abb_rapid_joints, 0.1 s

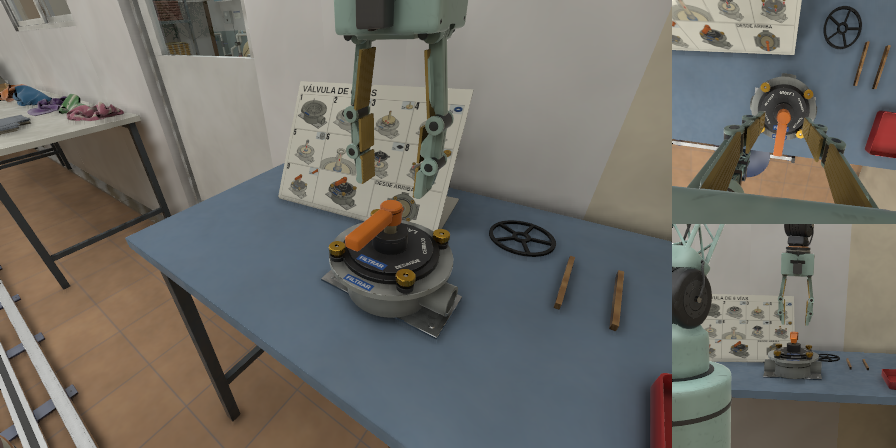R joints 25 29 114 0 37 -26, 640 -287 221, 0 0 -100, 2 -100 0, 76. Torso joints 157. Base. Camera 276 -490 406, 64 55 -54, 62 -78 -6
MoveAbsJ [25.2,29.3,113.8,-0.1,37.0,-26.2], vmax, fine, tool0;
g_MoveTo 75.6;
Set_torso [156.6];
Set_base [0.0,0.0,0.0];

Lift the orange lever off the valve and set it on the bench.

MoveAbsJ [25.1,30.2,114.6,-0.1,35.1,-25.5], vmax, fine, tool0;
g_MoveTo 51.9;
Set_base [0.0,0.1,0.0];
